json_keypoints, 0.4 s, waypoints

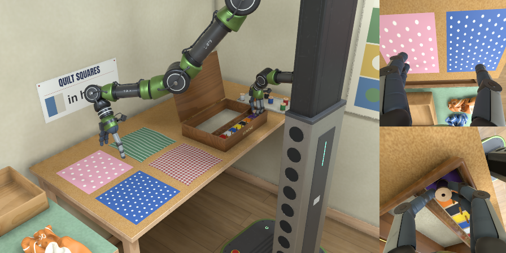R 369 -253 62, 0 3 -100, -94 34 1, 23, tips 0 -21 145, 12 18 147, -12 20 147. L 442 594 167, 0 0 -100, -100 0 0, 126, tips 0 75 145, 12 -74 147, -12 -74 147. Base. Camera -760 1213 965, 66 -58 -48, -67 -74 -4
{"right": {"points": [369.0, -256.6, 181.6, 389.0, -260.7, 61.4, 348.5, -246.0, 61.9], "thumb": [0.0, -21.3, 145.1], "index": [11.5, 18.3, 146.6], "middle": [-11.5, 19.7, 146.7]}, "left": {"points": [442.6, 593.9, 287.5, 369.3, 593.7, 167.6, 515.4, 593.7, 167.4], "thumb": [0.0, 75.2, 145.4], "index": [11.5, -74.1, 146.5], "middle": [-11.5, -74.1, 146.5]}, "base": [0.0, 0.0, 0.000]}

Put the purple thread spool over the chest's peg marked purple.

{"right": {"points": [369.0, -256.4, 181.6, 393.5, -262.2, 61.3, 344.0, -244.3, 61.9], "thumb": [0.0, -26.7, 145.3], "index": [11.5, 23.6, 146.8], "middle": [-11.5, 25.1, 146.9]}, "left": {"points": [442.6, 593.7, 287.6, 369.4, 593.6, 167.7, 515.5, 593.6, 167.6]}}
